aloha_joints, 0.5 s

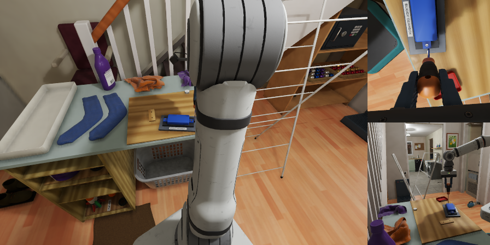R joints 32 7 104 -1 70 94, 436 -236 176, -2 0 -100, 82 -58 -1, 28. Torso joints 323. Camera -8 106 567, 60 -38 -70, -53 -85 0
[0.555, 0.124, 1.810, -0.012, 1.220, 1.632, 0.25, 0.323]

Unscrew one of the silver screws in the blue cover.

[0.561, 0.114, 1.770, -0.013, 1.270, 1.627, 0.15, 0.323]
